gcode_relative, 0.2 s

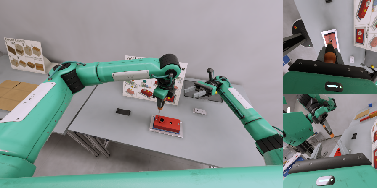R 533 -286 223, -35 94 2, 86 33 -39, 55. L 467 -117 236, 0 0 -100, 78 -62 0, 29. Base. Head -2 49. Camera 134 -6 684, 66 -3 -75, -4 -100 0

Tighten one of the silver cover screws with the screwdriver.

T2 G91 G1 X-0.6 Y1.7 Z-1.9 A0.1 B0.1 C-8.0 S0.0
